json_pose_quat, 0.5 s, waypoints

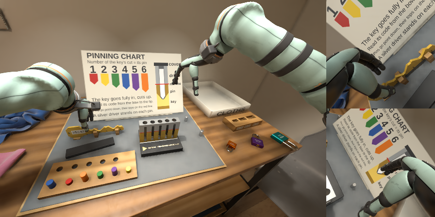R 608 -208 202, -4 3 -100, 92 38 -2, 81, tips 13 -10 103, 18 89 104, 3 90 105. L 622 110 75, -1 0 -100, -100 0 1, 37, tips 13 -14 105, 18 -64 106, 4 -63 106. Base. Head -16 17. Camera 257 -25 374, 78 -26 -57, -26 -96 9
{"right": {"position": [0.608, -0.208, 0.202], "rotation": [0.025, -0.557, -0.830, -0.002], "gripper": 0.081, "thumb": [0.013, -0.010, 0.103], "index": [0.018, 0.089, 0.104], "middle": [0.003, 0.090, 0.105]}, "left": {"position": [0.622, 0.110, 0.075], "rotation": [0.005, 0.706, -0.708, -0.003], "gripper": 0.037, "thumb": [0.013, -0.014, 0.105], "index": [0.018, -0.064, 0.106], "middle": [0.004, -0.063, 0.106]}, "base": [0.000, 0.000, 0.000], "head": [-0.274, 0.290]}

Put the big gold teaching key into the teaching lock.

{"right": {"position": [0.607, -0.209, 0.202]}, "left": {"position": [0.625, 0.117, 0.071], "rotation": [0.004, 0.707, -0.707, -0.004], "gripper": 0.036, "thumb": [0.013, -0.015, 0.105], "middle": [0.004, -0.064, 0.106]}}
